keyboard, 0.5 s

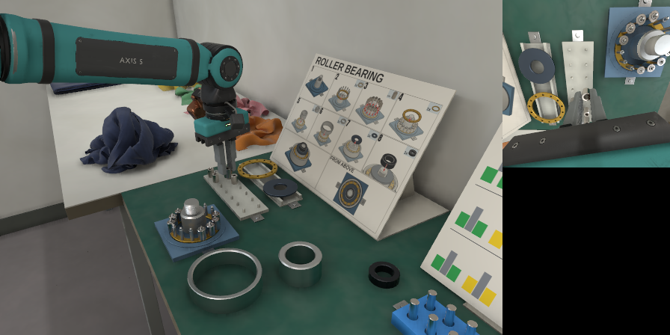R -80 401 799, 0 100 0, -78 1 -63, 15. Camera 486, -3 45 89, 100 6 0

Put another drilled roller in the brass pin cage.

> a64 r15 s97 x6
